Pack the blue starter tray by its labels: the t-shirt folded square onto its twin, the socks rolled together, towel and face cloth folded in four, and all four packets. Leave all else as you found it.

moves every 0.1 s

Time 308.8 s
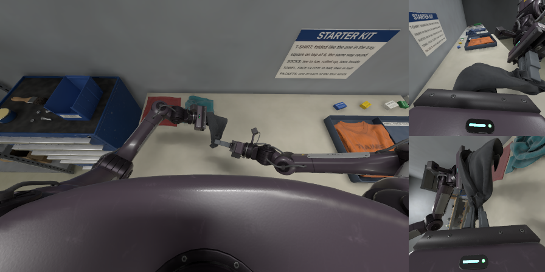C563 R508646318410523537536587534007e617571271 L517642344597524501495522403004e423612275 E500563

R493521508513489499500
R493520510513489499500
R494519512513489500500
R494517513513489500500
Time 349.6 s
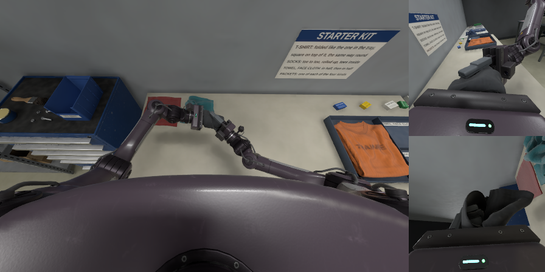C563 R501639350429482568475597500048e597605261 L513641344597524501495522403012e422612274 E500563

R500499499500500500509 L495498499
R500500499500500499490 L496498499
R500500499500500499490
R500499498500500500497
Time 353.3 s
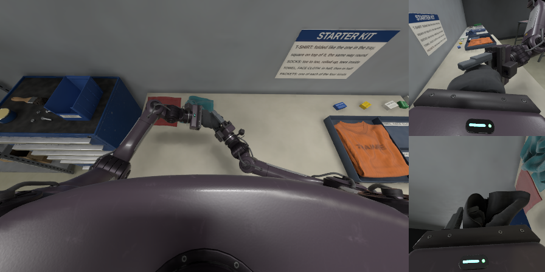C563 R503639350439484577475597501062e595608257 L512641344597524501495522403012e421612274 E500563

R511501504496514500500
R511501504497514500500
R510501504497515500500
R509501503497515500500
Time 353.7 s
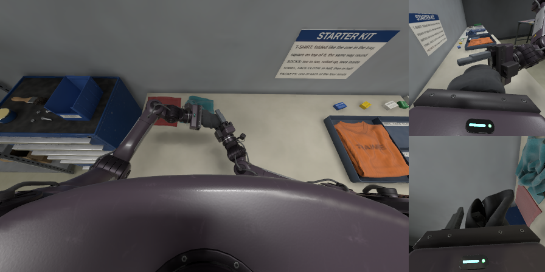C563 R509640353459489591475597501062e591611253 L512641344597524501495522403012e421612274 E500563

R508500502496514500500
R508501501496514500500
R508501501497514500500
R508501500497514499500
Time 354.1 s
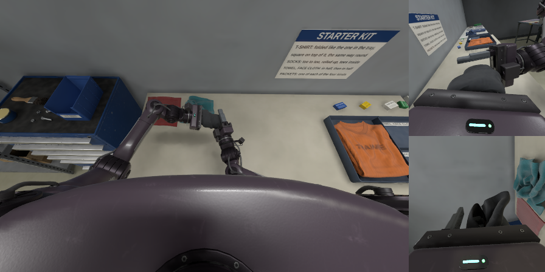C563 R512641354480494598475597501062e585616250 L512641344597524501495522403012e421612274 E500563

R507501501497514500500
R505501500497512500500
R504501500498509500500
R503500499499505500500
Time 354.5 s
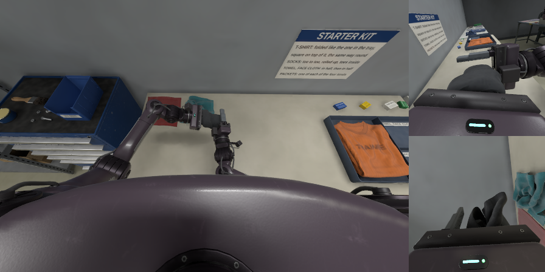C563 R515641355497498600476597501062e577619248 L512641344597524501495522403012e422612274 E500563

hold
hold
hold
hold
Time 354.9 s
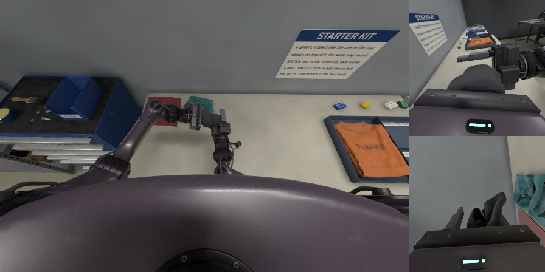C563 R515641355499499600476597501062e576619248 L512641344597524501495522403012e421612274 E500563

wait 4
R500499499500500500494
hold
hold
L500499499500500500505
hold
L500499499501500501500
hold
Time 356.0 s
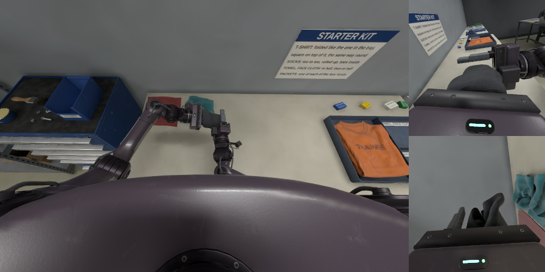C563 R515641355498499600476597501056e576619248 L512641344597525501495523403016e421612274 E500563

R500499499500500500494 L500500498
hold
R500499499500500500494
hold
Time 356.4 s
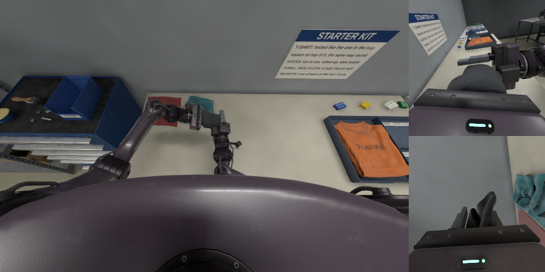C563 R515641355498499600476597500045e576619248 L512641344597525501495523403016e421612274 E500563

R500499499500500500494
hold
R501499499500500500494
hold
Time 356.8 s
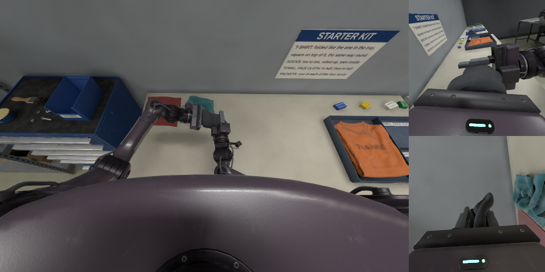C563 R515641355498499600476597500033e576619248 L512641344597525501495523403016e421612274 E500563

R501499499501500500494 L501500498
R500499499
R499498499500500500494
hold
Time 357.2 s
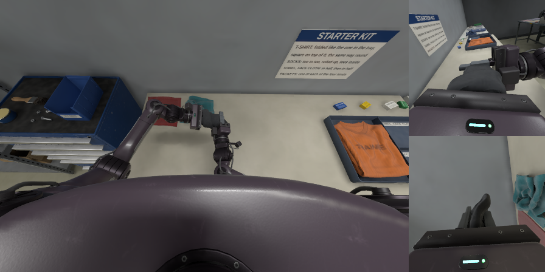C563 R515642355499499600476597501025e576619248 L512640344597524501495523403015e421612274 E500563

R500498499500500501494
R500498499
R500498499500500500494
hold
